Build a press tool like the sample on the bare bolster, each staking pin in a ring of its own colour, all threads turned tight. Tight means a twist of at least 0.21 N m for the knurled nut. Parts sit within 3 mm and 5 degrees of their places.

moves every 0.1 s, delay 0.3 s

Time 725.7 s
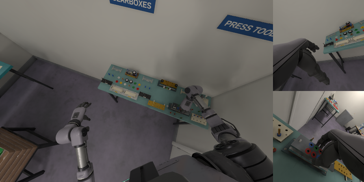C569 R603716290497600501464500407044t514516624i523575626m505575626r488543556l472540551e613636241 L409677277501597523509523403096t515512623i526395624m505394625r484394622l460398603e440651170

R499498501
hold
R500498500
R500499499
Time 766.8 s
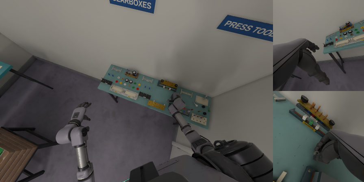C569 R589731318499600500537500593013t514529626i521557626m505557626r489540566l473538560e588650221 L409678277501597523509523403096t515512623i526395624m505394625r484394622l460398603e440651170

Rt501516496m500495498r500500497
Ri500495499r500500497l500500498
Rm500494497r500500497l500500498
Ri500494498r500500497l500500498
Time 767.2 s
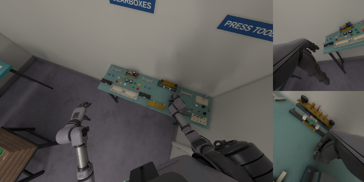C569 R589732318499600500537500593011t515530625i521556625m505557625r489540564l473538558e588650221 L409678277501597523509523403096t515512623i526395624m505394625r484394622l460398603e440651170

Rr500500497l500500498
hold
R501496500m500495498r500501497l500501498
R501484500
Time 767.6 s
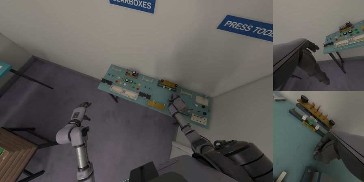C569 R589732318500600500537500593011t515531625i521556625m505556625r489540560l473538555e588650221 L409678277501597523509523403096t515512623i526395624m505394625r484394622l460398603e440651170

R500470497500498500500
R499460492500494500500t501513496r500501499l500501498
R498460484500489500500
R497468478500485500500
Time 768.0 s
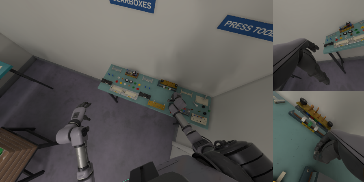C569 R589727318500600500537500593010t515531625i521557625m505557625r488541557l473539553e590649220 L409677277501597523509523403096t515512623i526395624m505394625r484394622l460398603e440651170

R496479475500483500500m500494497r500501499l500501499
R495487475500482500500
R495490475500482500500
R496492474500481500500
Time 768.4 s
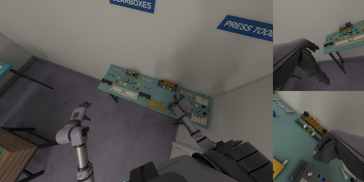C569 R588713311500600500521500598010t515532625i521557625m505557625r488542556l472540551e600643211 L409678277502597523509523403096t515512623i526395624m505394625r484394622l460398603e440651170

R497495477500483501500
R498500482500487501500
R499503489499492501500
hold
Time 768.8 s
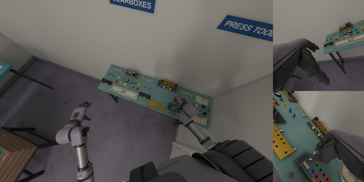C569 R586709300501600500495500600010t515532625i521557625m505557625r488543556l472541551e610635203 L409678277502597523509523403096t515512623i526395624m505394625r484394622l460398603e440651170

R500501499
R500500500
hold
R500502500501500499500
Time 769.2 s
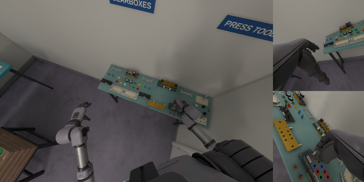C569 R586709296500600500485500599010t515532625i521557625m505557625r488543556l472541550e614631201 L409678277501597523509523403096t515512623i526395624m505394625r484394622l460398603e440651170

R499506502502500499500
R499509502502500499500
R499510501
R500507500
hold
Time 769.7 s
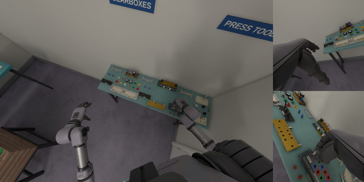C569 R585711297500600501485499599010t515532625i521557625m505557625r488543556l472541550e613632200 L409678277501597523509523403096t515512623i526395624m505394625r484394622l460398603e440651170

hold
R500500500
hold
R500504500
R500509500
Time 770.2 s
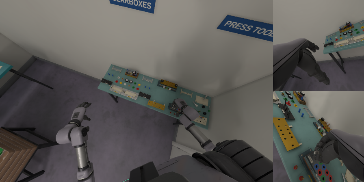C569 R585713297501600502485498599010t515532625i521557625m505557625r488543556l472541550e610634200 L409678277501597523509523403096t515512623i526395624m505394625r484394622l460398603e440651170

R500513500
R500512500
R500508500
R500504500
hold
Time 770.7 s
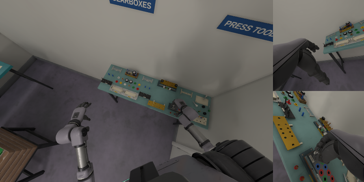C569 R585716297501600502485498599010t515532625i521557625m505557625r488543556l472541550e608635200 L409678277501597523509523403096t515512623i526395624m505394625r484394622l460398603e440651170

hold
Rt500506499i500496499m500497499
Rt500499500i500499500m500499500
Ri500501500m500501500
Rt500499500
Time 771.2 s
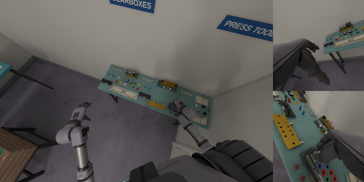C569 R585719297501600502485498599010t515532625i521557626m505557625r488543556l472541550e607637201 L409678277501597523509523403096t515512623i526395624m505394625r484394622l460398603e440651170

Ri500501500m500501500
Rt500499500i500501500m500501500
Rt500495500i501505500m500505500r500500501
Rt500494499i501507499m500508499r500498505l500499504
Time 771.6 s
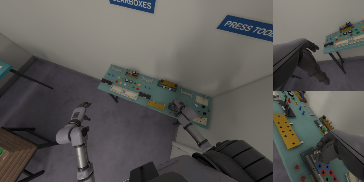C569 R585718297501600502485498599014t515530625i521559626m505559626r488543556l472541550e607636201 L409678277501597523509523403096t515512623i526395624m505394625r484394622l460398603e440651170

Rt500494500m500505500r500497506
Ri500502500m500502500r500498506l500499504
R500496500r500500505l500499504
R500490500r500500504l500499504
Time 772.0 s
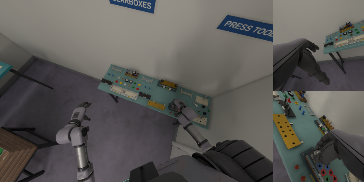C569 R585719297501600502485499599023t515527624i522564625m505565625r488541559l472540553e607636201 L409678277501597523509523403096t515512623i526395624m505394625r484394622l460398603e440651170

R500488500t500502500l500499503
Rt500504500l500499502
Rt500504500
hold
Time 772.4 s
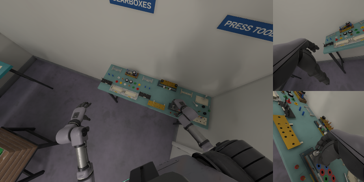C569 R585716297501600502485498599027t515524624i522565625m505566625r489540565l473538558e608636200 L409678277501597523509523403096t515512623i526395624m505394625r484394622l460398603e440651170

hold
R500490500
R500481500499500501500
R501477500
R500479501498500501500
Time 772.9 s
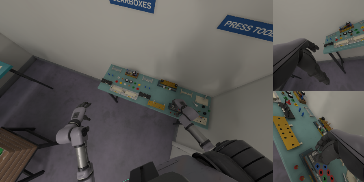C569 R585715297501600502485498599022t515528624i522565625m505566625r489540566l473538559e609635200 L409678277501597523509523403096t515512623i526395624m505394625r484394622l460398603e440651170

R499487500
hold
hold
hold
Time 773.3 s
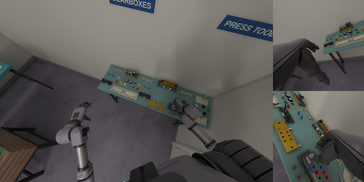C569 R585707297500600500485500599022t515528624i522565625m505566625r489540566l473538559e615630201 L409678277502597523509523403096t515512623i526395624m505394625r484394622l460398603e440651170

B501501499
B503506491
B507515477
B512526461
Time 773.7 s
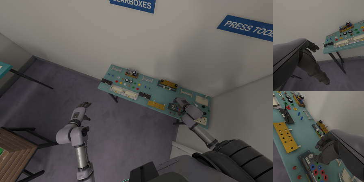C569 R585706297500600500485500599022t515528624i522565625m505566625r489540566l473538559e617629202 L409678277501597523509523403096t515512623i526395624m505394625r484394622l460398603e440651170

B517536446
B521544435
B523548428
B524549426
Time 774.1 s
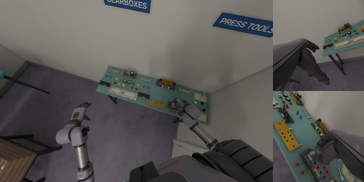C568 R587704293500600500487500599022t515528624i522565625m505566625r489540566l473538559e619627200 L411676277502597523508523403096t515512623i526395624m505394625r484394622l460398603e442650167

B524547428
B521542435
B517536445
B512527460
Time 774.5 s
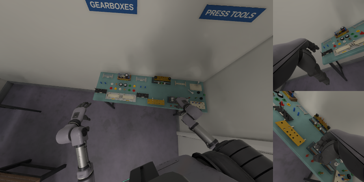C569 R590706296499600500487500599022t515528624i522565625m505566625r489540566l473538559e622629203 L413678280502597523508522403096t515512623i526395624m505394625r484394622l460398603e446651170

R502500500 B508517475
hold
hold
hold
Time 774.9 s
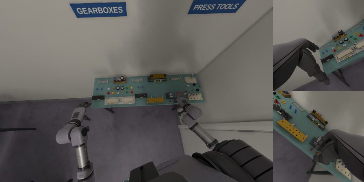C569 R586705296499600500485500599022t515528624i522565625m505566625r489540566l473538559e618627202 L410676278501597523509522403096t515512623i526395624m505394625r484394622l460398603e442650169

hold
hold
hold
R511502505500505500500t500501500m500499500
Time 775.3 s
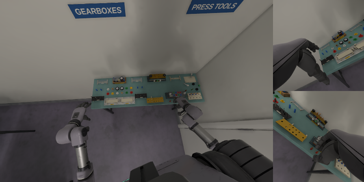C569 R587705298500600500483500599022t515528624i522565625m505566625r489540566l473538559e620628203 L411677275501597523511523403096t515512623i526395624m505394625r484394622l460398603e443651168

R523504511500510500500
R536505518501514500500
R543506521501517500500
R545507522501518499500
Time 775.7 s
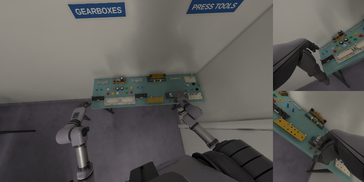C569 R589705298499600500489500599022t515529624i522565625m505565625r489540566l473538559e619627203 L410676277501597523510523403096t515512623i526395624m505394625r484394622l460398603e442650169

R545507523501519499500
R545507523501519499500
R545507522501519499500
R545508522501519499500
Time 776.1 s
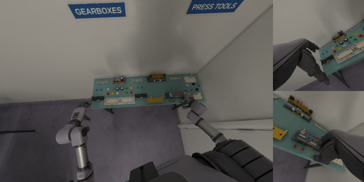C569 R606709308500600501511499599021t515529624i522565625m505565625r489540566l473538559e626625212 L411677275501597523511523403096t515512623i526395624m505394625r484394622l460398603e443651168

R546508523501519499500
R545507523501519499500
R546507522501519499500
R546507522501520499500
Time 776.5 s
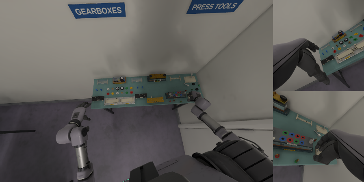C569 R625711316500600502538498592021t515529624i522565625m505565625r489540566l473538559e626624220 L411676277501597523510523403096t515512623i526395624m505394625r484394622l460398603e442650169

R544507522500519499500
R537507519500516499500
R528506514500512499500
R515503507500507499500
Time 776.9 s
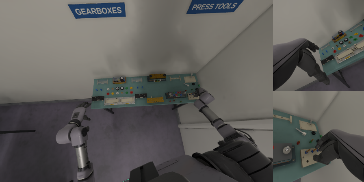C569 R644713325501600503562497579021t515529624i522565625m505565625r489540566l473538559e623628230 L411676277501597523510523403096t515512623i526395624m505394625r484394622l460398603e442650169

R505501503
hold
hold
R500514500
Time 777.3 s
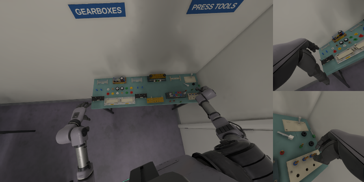C569 R654716332502600502572497570021t515529624i522565625m505565625r489540566l473538559e619632241 L411677275501597523511523403096t515512623i526395624m505394625r484394622l460398603e444651168

R500527500500499499500
R498531500
R498525500
R500514500
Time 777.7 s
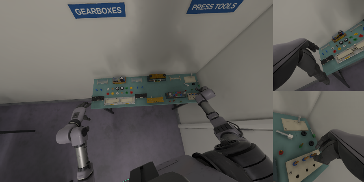C569 R654719330502600502573497569021t515529624i522565625m505565625r489540566l473538559e616632241 L411676277501597523510523403096t515512623i526395624m505394625r484394622l460398603e442650169

hold
R500502499t500502500i500498500m500498500
Rt500505500i499495500m500495500
Ri499495500m500495500
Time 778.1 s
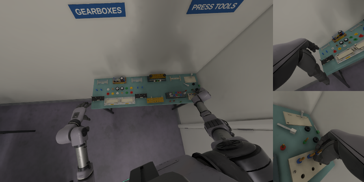C569 R654728332503600502571496570021t515529624i522565625m505565625r489540566l473538559e609638248 L411677275501597523511523403096t515512623i526395624m505394625r484394622l460398603e444651168

Rt501506500i499494500m500495500
Rt501507500i499494500m500495500
Rt501507500i499494500m500495500
Rt501508499i499494500m500494500
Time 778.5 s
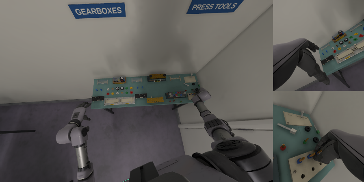C569 R653728332503600502571497570015t514530625i522560626m505560625r489540566l473538559e609638248 L411677275501597523511523403096t515512623i526395624m505394625r484394622l460398603e443651168

Rt501509499m500499500
Rt501507498i500498499m500498499
Rt501512496i500496498m500496497r500500499l500500499
Rt502515495i500494497m500493496r500500497l500500497
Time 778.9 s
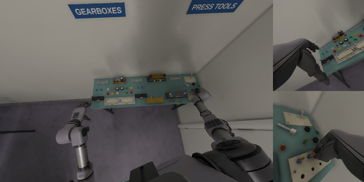C569 R653727332503600502571497570006t515534626i521553626m505555626r489540566l473538559e609638248 L411677275501597523511523403096t515512623i526395624m505394625r484394622l460398603e443651168

hold
Rr500500497l500500498
Rr500500497l500500498
Rl500500498
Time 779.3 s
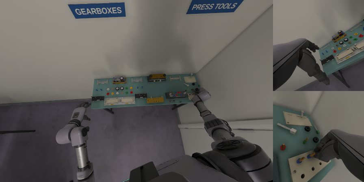C569 R653728332503600502571496570003t515536625i521552625m505555625r489540564l473538557e609638248 L411677275501597523511523403096t515512623i526395624m505394625r484394622l460398603e443651168

Rr500500497l500500498
hold
Rt501511497i500497499m500495498l500500499
Rt500504499i500499499m500498499r500500501
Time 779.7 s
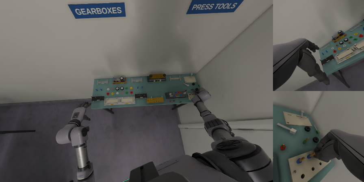C569 R653728332503600502571496570003t515536625i521552625m505555625r489540560l473538555e609638248 L411677275501597523511523403096t515512623i526395624m505394625r484394622l460398603e443651168

Rt500499500i500501500m500501500l500500501
hold
Rt500499500m500501500
Rt500498500i500501500
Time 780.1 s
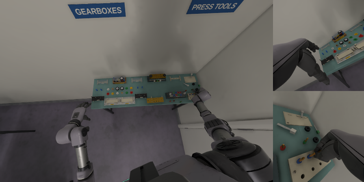C569 R654728332503600502571496570004t515535625i521553625m505556626r489540559l473538554e609638249 L411677275501597523511523403096t515512623i526395624m505394625r484394622l460398603e443651168

Rt500496500i500503500m500503500
Rt500492500i501510500m500507499r500500502l500500501
Rt500490499i501512499m500508499r500500504l500500503
Ri501507500m500504500r500500505l500500504
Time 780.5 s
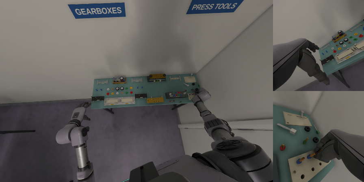C569 R654728332503600502571496570007t515534625i521554625m505558626r489540560l473538555e609638249 L411677275501597523511523403096t515512623i526395624m505394625r484394622l460398603e443651168

Rt500493500
Rr500500502
Rr500500501l500500501
Rt500497501
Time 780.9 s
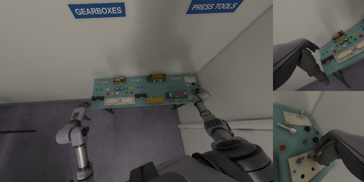C569 R654728332503600502571496570023t515527623i522565625m505565625r489540564l473538558e608638249 L411677275501597523511523403096t515512623i526395624m505394625r484394622l460398603e443651168

Rt500498501
Rt500499502
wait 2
Rt500500501
R499502498
R499501497t501500500
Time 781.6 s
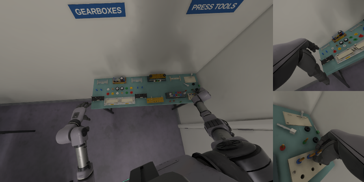C569 R654727332503600502571496570023t515527625i522565625m505564625r489540566l473538559e609638249 L411677275501597523511523403096t515512623i526395624m505394625r484394622l460398603e443651168

Rt501500499
hold
Rt499499500
Rt499501500i500499500m500498500
Rt499504500i500495500m500495500
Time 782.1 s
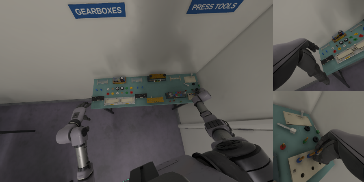C569 R653728331503600502571496570021t516529625i522565625m505564625r489540566l473538559e609638248 L411677275501597523511523403096t515512623i526395624m505394625r484394622l460398603e443651168

Rt499505500m500495500
Rt500505500i500495500m500495500
Rt500505500i500495500m500495500
Rt500505500i500495500m500495500
Rt500505500i499495500m500494500
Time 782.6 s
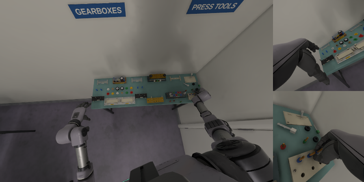C569 R653728331503600502571496570015t515531624i522561625m505560625r489540566l473538559e609638248 L411677275501597523511523403096t515512623i526395624m505394625r484394622l460398603e443651168

Rt500502499i500499499m500499499
Rt501506498i500497499m500498498l500500499
Rt501511496i500496498m500496497r500500497l500500497
Rt501512496i500494498m500494497
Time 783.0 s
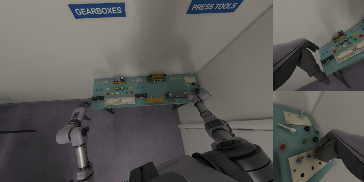C569 R653727331503600502571496570006t515535625i521556626m505555626r489540566l473538559e609638248 L411677275501597523511523403096t515512623i526395624m505394625r484394622l460398603e443651168

Rr500500497l500500498
Rr500500497l500500498
Rl500500498
Rr500500497l500500498
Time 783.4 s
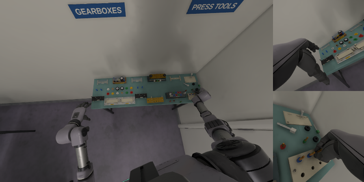C569 R653728331503600502571496570004t515537624i521556625m505555625r489540563l473538557e609638248 L411677275501597523511523403096t515512623i526395624m505394625r484394622l460398603e443651168

R500498500
R499487500500499500500r500501497l500501498
R496475500500497500500
R485472498500491500500
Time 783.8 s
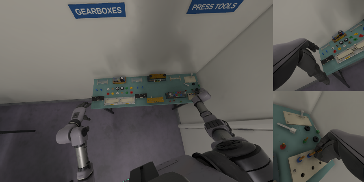C569 R653728331503600502571496570004t515537624i521556625m505555625r489540560l473538555e609638248 L411677275501597523511523403096t515512623i526395624m505394625r484394622l460398603e443651168

R473476496500485501500r500501499l500501498
R465482495500481501500
R464485496500480501500
R464487496500479500500r500501499l500501499
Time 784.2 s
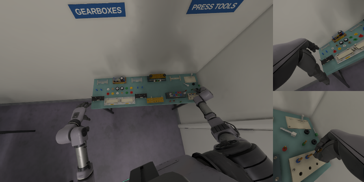C569 R651720331503600503567496574004t515537624i521556625m505555625r488541557l473539553e616635241 L411677275501597523511523403096t515512623i526395624m505394625r484394622l460398603e443651168

R464488496500479500500
R464488496500479501500
R464487496500479501500
R464487496500479501500
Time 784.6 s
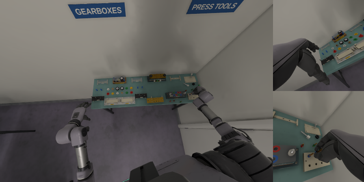C569 R637713329502600503545496589004t515537624i521556625m505555625r488542556l472540551e623630232 L411677275501597523511523403096t515512623i526395624m505394625r484394622l460398603e443651168

R466490496500480501500
R466497497500481500500
R470508497500483500500
R479518498500488501500
